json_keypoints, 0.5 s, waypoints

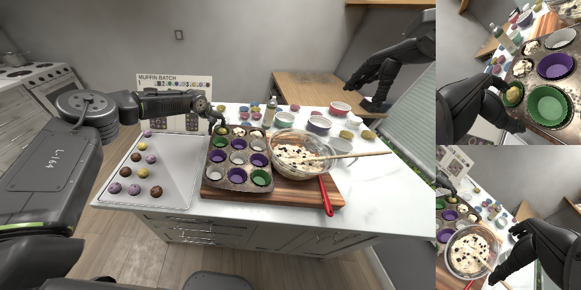R 477 -278 1292, 0 0 -100, 100 0 0, 81, tips 13 -10 103, 18 89 104, 3 90 105, -11 90 102, -24 88 86. L 670 70 1016, 1 1 -100, -78 62 -1, 70, tips 12 2 104, 20 -81 106, 5 -81 105, -8 -34 52, -18 -32 47. Base. Camera 136 7 1441, 71 8 -70, 11 -99 0
{"right": {"points": [477.3, -278.6, 1411.6, 426.6, -278.3, 1291.8, 527.2, -278.3, 1291.5], "thumb": [12.6, -10.4, 103.3], "index": [17.7, 89.0, 104.3], "middle": [3.3, 89.6, 105.3], "ring": [-10.5, 89.9, 102.2], "little": [-23.7, 87.8, 85.8]}, "left": {"points": [669.0, 69.2, 1135.8, 635.1, 97.8, 1015.6, 705.6, 41.8, 1016.1], "thumb": [12.2, 1.9, 104.4], "index": [20.5, -80.6, 105.6], "middle": [5.4, -80.8, 105.0], "ring": [-8.2, -34.4, 52.3], "little": [-17.7, -32.4, 47.4]}, "base": [0.0, 0.0, 0.000]}

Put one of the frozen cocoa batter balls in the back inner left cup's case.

{"right": {"points": [476.9, -277.1, 1412.1, 426.2, -277.1, 1292.2, 526.8, -277.2, 1292.0]}, "left": {"points": [491.5, 191.6, 1137.4, 460.0, 224.6, 1017.4, 522.6, 157.7, 1017.5], "thumb": [12.2, 2.8, 104.4], "index": [20.4, -80.6, 105.4], "middle": [5.4, -81.7, 105.0], "ring": [-8.2, -34.3, 54.8], "little": [-17.6, -32.4, 49.6]}, "base": [0.1, -0.1, 0.000]}
